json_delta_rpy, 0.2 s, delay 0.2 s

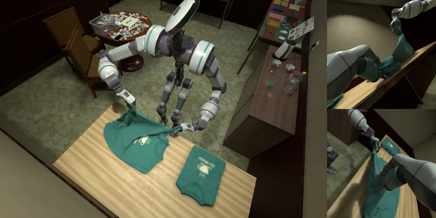R 500 -155 1024, 10 -1 -99, 1 100 -1, 0, tips 15 58 150, 30 71 156, 5 76 157. L 429 217 833, 61 -54 -57, -43 38 -82, 0, tips 18 -55 150, 29 -67 154, 4 -67 154. Base. Camera 985 370 2012, -51 -24 -83, -49 87 5

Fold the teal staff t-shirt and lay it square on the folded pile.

{"left": {"position": {"x": -2.8, "y": 2.2, "z": 1.3}, "middle": {"middle_x": 0.5, "middle_y": 1.0, "middle_z": -0.5}}}
